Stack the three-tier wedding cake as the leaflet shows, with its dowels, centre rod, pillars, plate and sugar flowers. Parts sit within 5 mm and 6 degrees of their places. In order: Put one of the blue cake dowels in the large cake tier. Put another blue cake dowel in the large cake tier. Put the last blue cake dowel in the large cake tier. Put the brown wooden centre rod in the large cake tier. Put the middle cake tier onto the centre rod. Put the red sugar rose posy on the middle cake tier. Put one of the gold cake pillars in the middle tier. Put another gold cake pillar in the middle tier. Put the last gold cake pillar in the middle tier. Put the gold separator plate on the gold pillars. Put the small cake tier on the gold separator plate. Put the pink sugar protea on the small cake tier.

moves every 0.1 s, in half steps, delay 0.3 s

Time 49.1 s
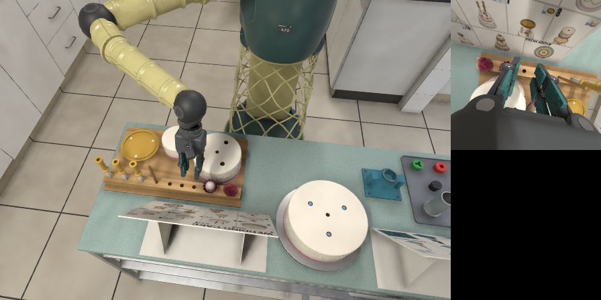C558 R470700355493595471403500524030e396643460

R397504512499514502500
R410520512499512502500
R444538506500510500500
R480550503500506500500e499522508
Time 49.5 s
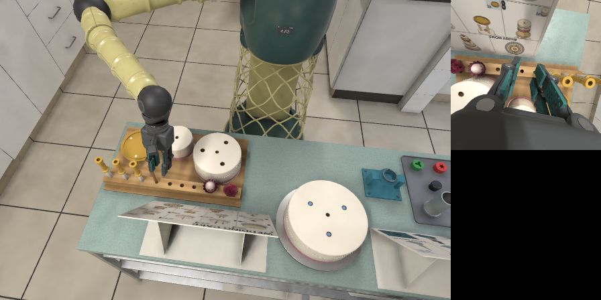C558 R446698358490595471405500533030e388642475

R498534499
hold
hold
hold
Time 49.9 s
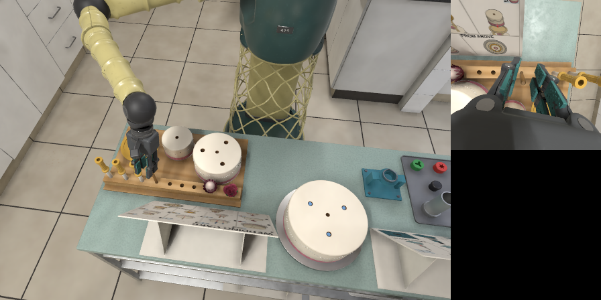C558 R435706359489595472408500538030e385644481

hold
hold
hold
R504498500
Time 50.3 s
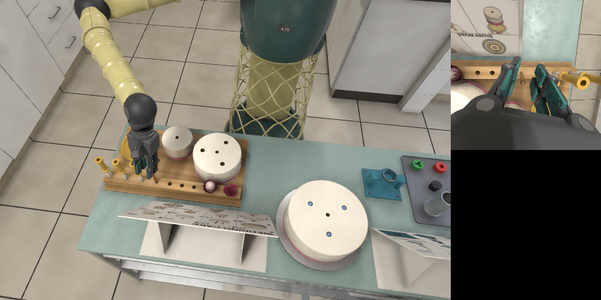C558 R435707359488595471408500538030e385644481

hold
hold
hold
R502500501500500500470
hold
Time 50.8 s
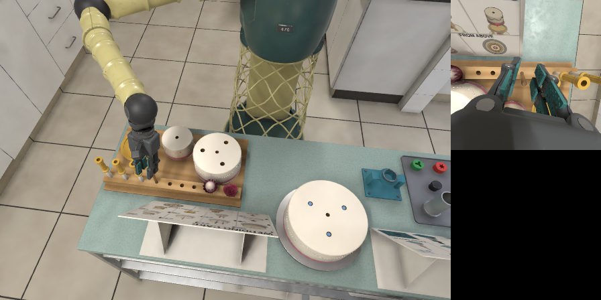C558 R435707359488595471408500538030e385644481

hold
R500498500
hold
hold
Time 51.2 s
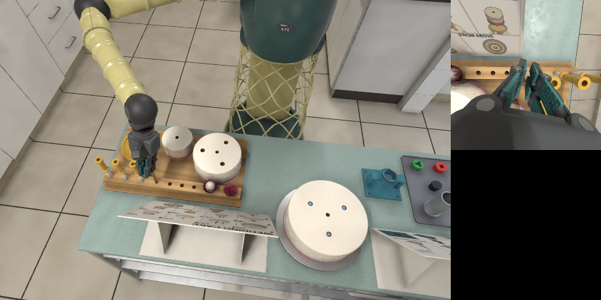C558 R435707359488595471408500538009e386644481

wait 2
R502474501
R502448501
R504428500500498500500
R514422497502496501500e504482491
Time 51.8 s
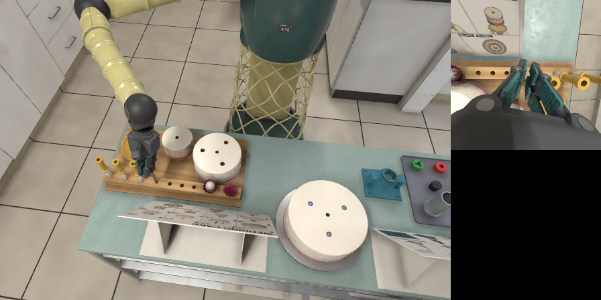C558 R435707359488595471408500538009e385644481

R538422491502492501500
R564434484502488501500
R587454475502488501500
R601476472500488500500e529492436
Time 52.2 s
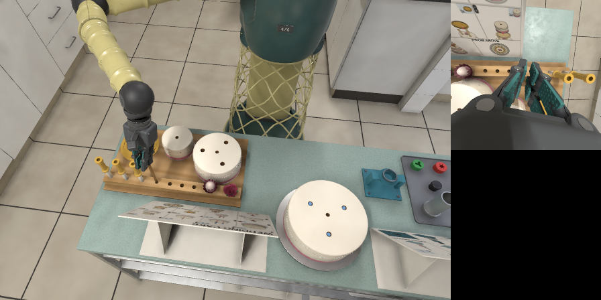C558 R436693359489595471407500537009e385640481

R604488474500488500500e535502432
R604490474500488500500e537496433
R604490474500490500500e542498428
R604486474501490498500e544496431
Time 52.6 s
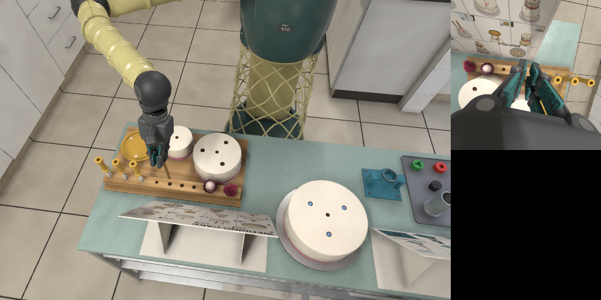C558 R453683354491595471404500529009e390636470

R604492474501488498500e548496431
R602490473500488500500e548490435
R602490475500488500500e553490435
R604488475500490500500e554494437
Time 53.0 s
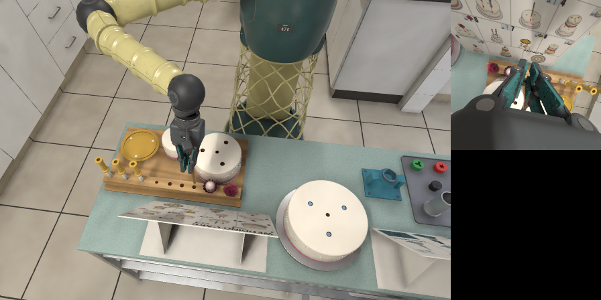C558 R473681349493595471402499522009e400635454

R604486474498490499500e559496437
R604490474498488499500e562492438
R602492473498488499500e566492440
R602490475500490500500e570494441
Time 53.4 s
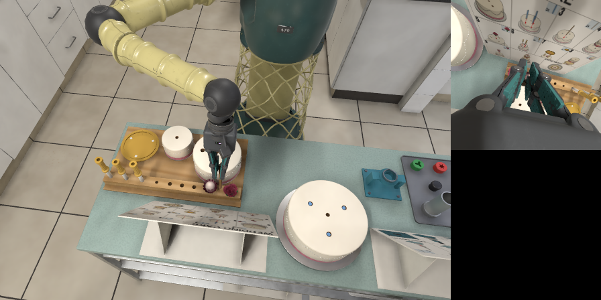C558 R498678343496596471401500512009e411634439

R602488475500490500500e573494442
R604488474498490499500e574492447
R604490474498488499500e578494448
R602490475498488499500e575496454
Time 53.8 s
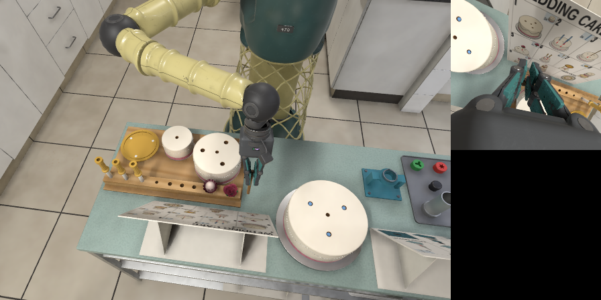C558 R521676337498596471400499504009e426632426

R602490475499490497500e576494458
R604490474498490499500e582496459
R604490474498488499500e589494459
R604490474498488499500e589492463
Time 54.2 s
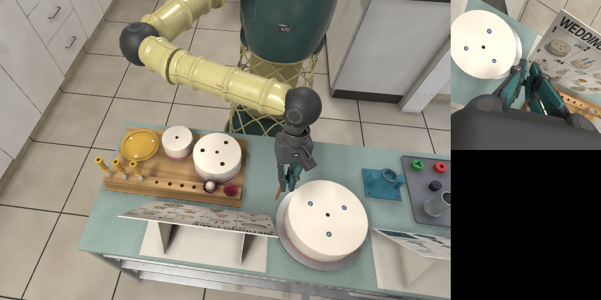C558 R543674331501596471400499496009e443630414

R601494477498488499500e587496469
R597500477498490499500e585500473
R569524482496490499500e556514483
R538542489496492499500e527522491
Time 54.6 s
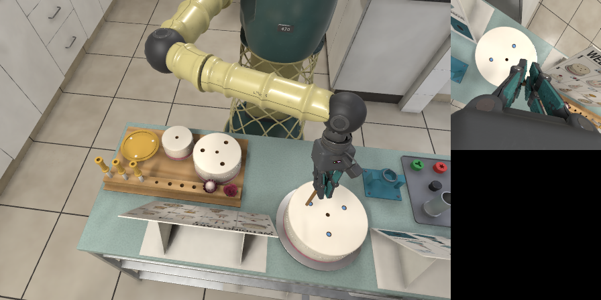C558 R564672326503596471401500488009e463629406

R511532498498494499500e505520498
R500510500
hold
hold
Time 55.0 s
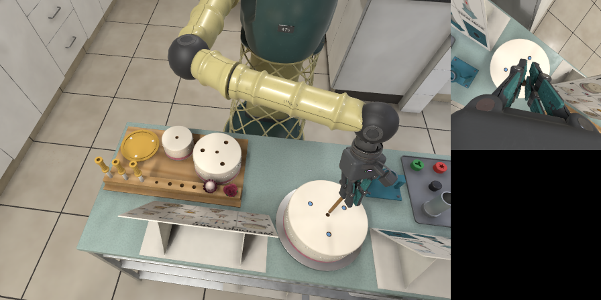C558 R582676321506595470402500480009e476631401

hold
hold
R496500500
hold
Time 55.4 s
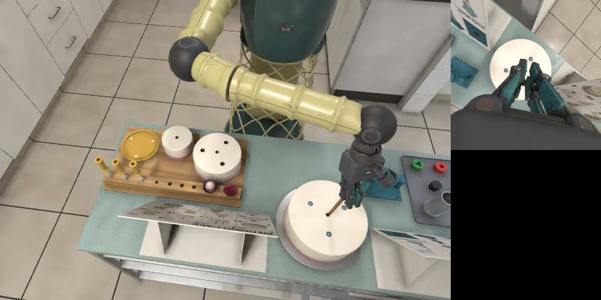C558 R582678321506595470402500479009e476632401

hold
hold
R501508498
R501516498
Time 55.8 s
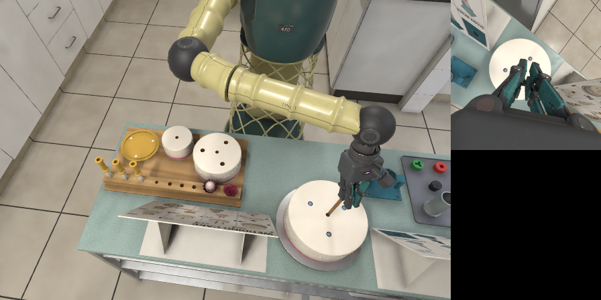C558 R582678321506595470402500479009e475632401

R500522500
R500526500
R500538500e497524497
R500552500e498534499
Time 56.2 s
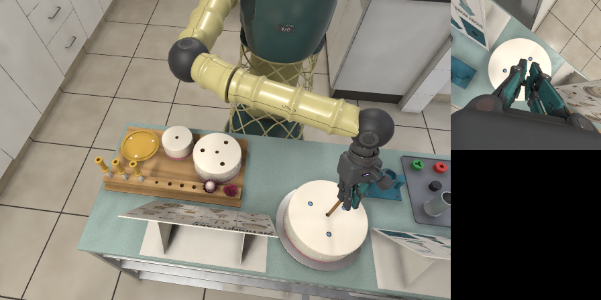C558 R582680321506595470402500479009e476633401

R500562500e498534499
R500562500e500530500
R501564503e497536503
R502554501e497528503
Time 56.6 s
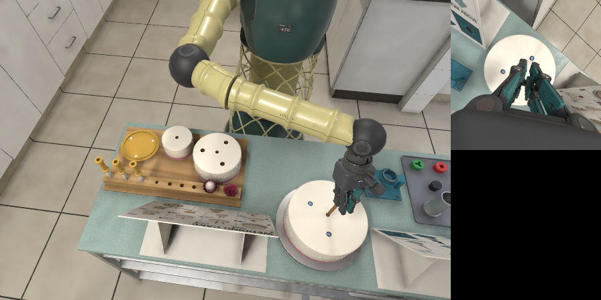C558 R582690321506595470402500479009e475638401

R501546503e499526502
R499530502
R500512500
hold
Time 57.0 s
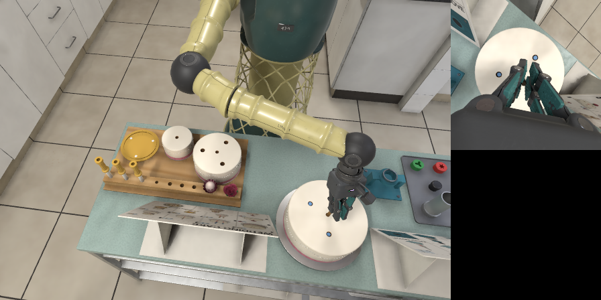C558 R582701321506595470402500479009e475644401

hold
hold
hold
hold
R500498500
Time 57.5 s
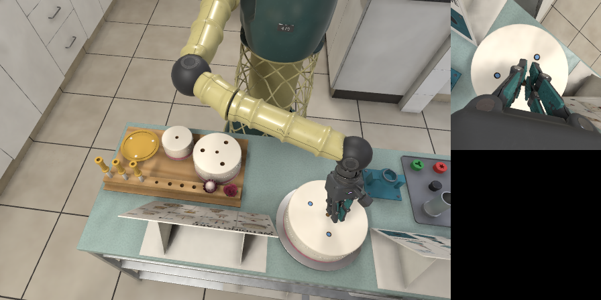C558 R582706321506595470402500479009e476647402

R502498501
hold
hold
R500498500500500500521
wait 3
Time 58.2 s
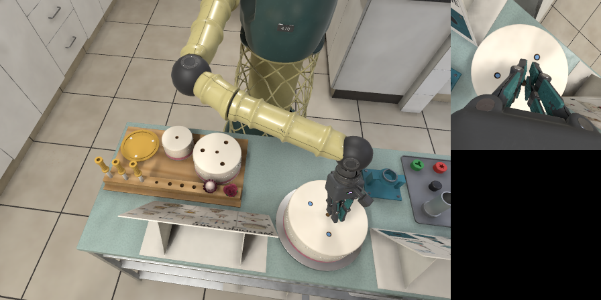C558 R582706321506595470402500479009e476646402

hold
hold
hold
hold
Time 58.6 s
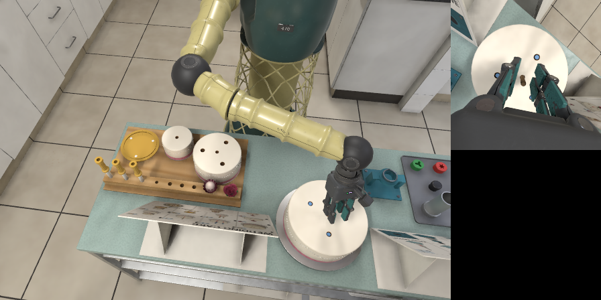C558 R582705321506595470402500479030e476646402

hold
R496474505500502500540
R487452512500504500540e481478504
R457462533500506500540e447482514
R428492554500508500540e415494527
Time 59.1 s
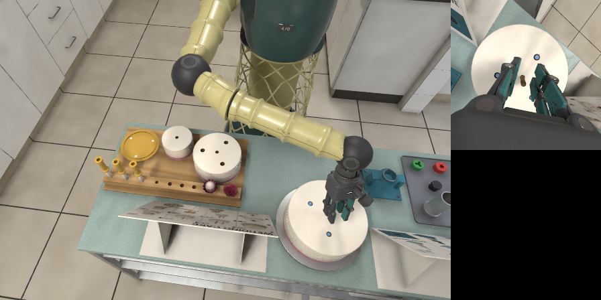C558 R582705321506595470402500479030e476646402

R412506563500510500529e404502534
R410514562500508500500e407506537
R409518557500508500500e404508544
R405514553500508500500e407504548
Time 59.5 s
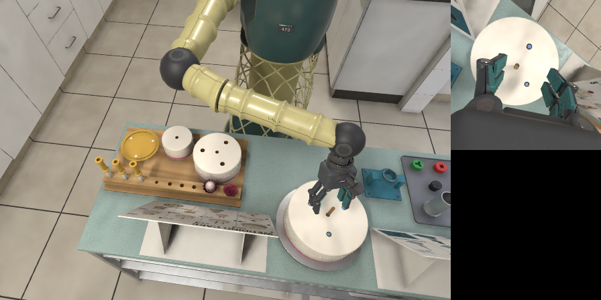C558 R573699328505595469401500483087e465643405

R403514551502508501500e412506550
R400518547502508501500e415508553
R400514539502510501500e416504558
R398516536502510501500e419506561
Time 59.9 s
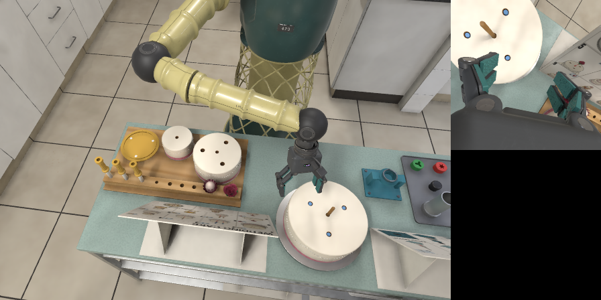C558 R553701340503594467401500490100e444644414

R398516532500508500500e422504564
R397518529500508500500e425504568
R396516526500508500500e428504571
R396516525500508500500e434506571
